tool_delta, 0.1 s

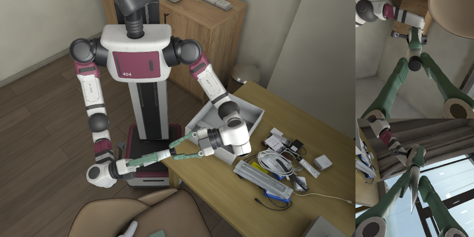R -77 741 413, 94 -30 17, -19 -87 -46, 14. L -8 720 426, -94 31 -15, 32 59 -75, 22. Camera 983, 0 79 62, 100 0 0

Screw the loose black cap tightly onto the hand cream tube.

R501500501500501551496 L500501500498499552490
